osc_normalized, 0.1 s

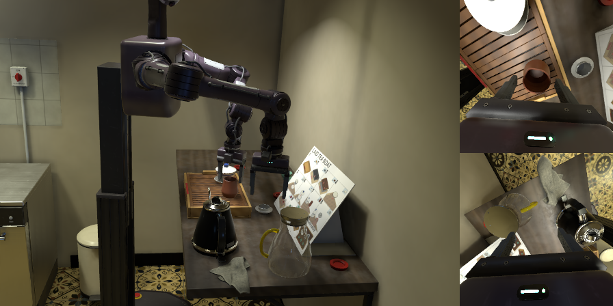R 479 -380 1100, 0 0 -100, -99 15 0, 88. L 352 35 978, 0 0 -100, 94 -35 0, 79. Base. Camera 379 -1665 1640, -2 95 -31, 100 4 6

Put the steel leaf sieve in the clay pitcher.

[0.010, 0.159, -0.049, -0.002, 0.000, -0.081, -0.61, 0.027, 0.119, 0.051, 0.000, 0.000, 0.000, -0.43, 0.000, 0.000, 0.000]
